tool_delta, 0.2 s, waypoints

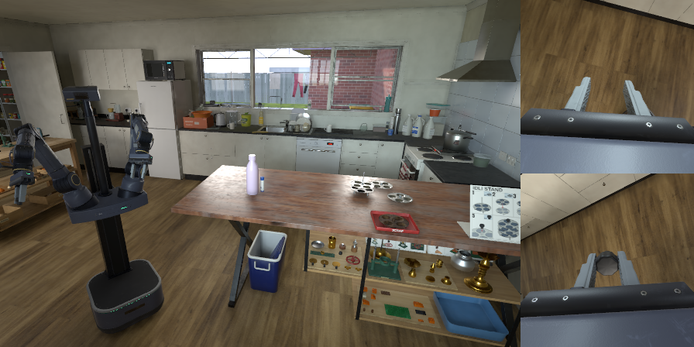R -1052 536 1129, 14 80 -59, -86 40 33, 30. L -650 531 1413, -5 80 -60, -100 0 8, 48. Base. Camera 894, 0 34 94, 100 0 0

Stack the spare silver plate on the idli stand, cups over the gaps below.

R500500500500500500470 L500500500 B486516498
